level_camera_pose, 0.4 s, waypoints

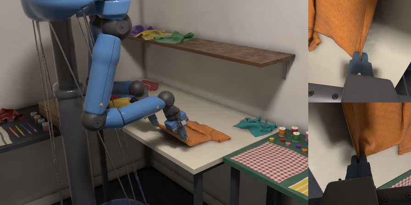R 101 707 1462, 34 91 24, 73 -42 54, 4. L -30 708 1640, 34 91 24, -73 42 -54, 3. Base. Camera 766, -2 34 94, 100 5 0
R525677616534591524573458554004 L493677660534591524427542446003 B500500500

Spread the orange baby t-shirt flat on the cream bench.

R523680614534591525574458553005 L491680659534591525426542447004
